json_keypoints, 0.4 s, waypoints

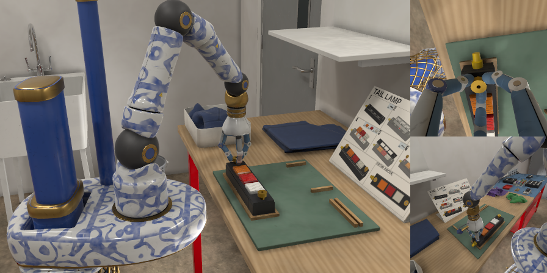R 330 278 78, -1 0 -100, 91 -41 -1, 18, tips 0 -17 145, 16 6 144, -12 12 145. Base. Camera 243 -1056 676, -1 93 -36, 100 0 -3
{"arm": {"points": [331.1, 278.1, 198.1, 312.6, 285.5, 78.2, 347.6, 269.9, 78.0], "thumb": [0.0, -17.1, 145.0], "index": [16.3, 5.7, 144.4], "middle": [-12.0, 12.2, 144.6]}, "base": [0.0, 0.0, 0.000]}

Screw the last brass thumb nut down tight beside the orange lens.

{"arm": {"points": [331.4, 279.2, 197.8, 320.0, 283.7, 77.9, 341.1, 273.9, 77.8], "thumb": [0.0, 3.4, 133.7], "index": [-10.8, -1.2, 128.5], "middle": [4.7, -14.1, 127.6]}, "base": [0.2, 0.1, 0.000]}
